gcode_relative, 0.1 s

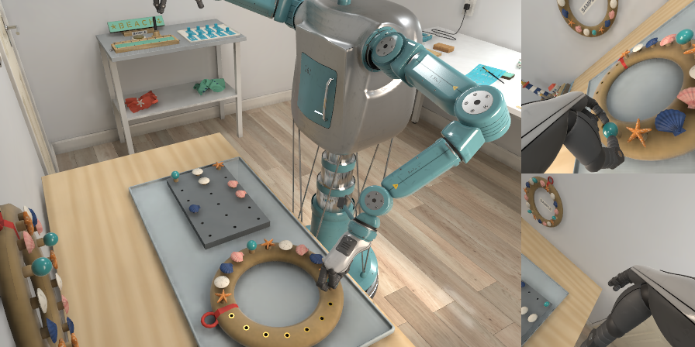R 489 -171 535, 0 0 -100, 100 0 0, 96, tips 15 -12 123, 21 106 124, 4 106 125. L 396 528 52, 2 1 -100, -94 -34 -2, 14, tips 18 -26 106, 19 -67 108, 7 -44 64. Base. Camera 838 1033 820, -37 -73 -57, -89 45 0

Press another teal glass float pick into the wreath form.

T2 G91 G1 X-0.3 Y0.0 Z2.0 A0.0 B0.0 C0.0 S23.0
T2 M100 (thumb) -1.1 6.5 0.1
T2 M100 (index) -1.1 -7.8 -1.0
T2 M100 (middle) 0.0 1.0 3.8
